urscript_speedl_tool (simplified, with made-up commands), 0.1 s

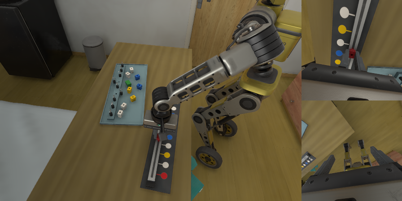R 287 341 1027, 0 100 0, 59 0 81, 110. L 39 607 377, 0 100 0, -98 0 20, 17. Base. Camera 641, 1 73 68, 100 -1 0

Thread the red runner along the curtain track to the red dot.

right: speedl(in_tool([0.000, 0.000, 0.000, 0.00, 0.00, 0.00]), a=5)
right: rq_move(0)
left: speedl(in_tool([0.194, -0.002, 0.000, 0.00, 0.00, 0.00]), a=5)
left: rq_move(255)
set_base([0.000, 0.000, 0.00])
